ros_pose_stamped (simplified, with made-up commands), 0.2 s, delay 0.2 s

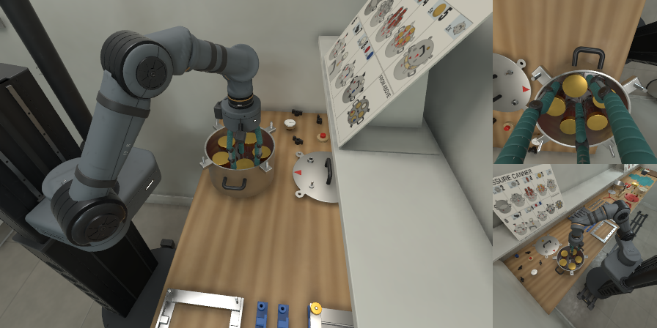R 370 290 138, 0 0 -100, -47 -88 0, 65. Base. Camera 597 -248 712, -27 65 -72, 94 34 -4
pose: {position: {x: 0.3700, y: 0.2899, z: 0.1383}, orientation: {x: 0.970, y: -0.245, z: -0.002, w: 0.000}}
gripper: {position: 0.0652}
base: {forward: 0.0000, left: 0.0000, turn_left: 0.000}

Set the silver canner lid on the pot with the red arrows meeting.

pose: {position: {x: 0.4247, y: 0.3240, z: 0.1764}, orientation: {x: 0.977, y: -0.207, z: 0.043, w: -0.030}}
base: {forward: 0.0001, left: -0.0001, turn_left: 0.000}
